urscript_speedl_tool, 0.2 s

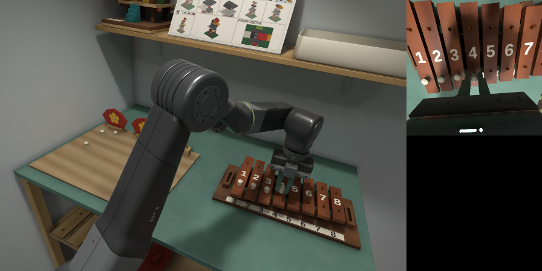R 289 506 565, 0 100 1, 93 0 -35, 16. Base. Camera 606, 5 51 86, 100 -9 0

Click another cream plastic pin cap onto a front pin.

speedl(in_tool([-0.002, 0.000, 0.015, 0.00, 0.00, 0.00]), a=5)
rq_move(255)
set_base([0.000, 0.000, 0.00])
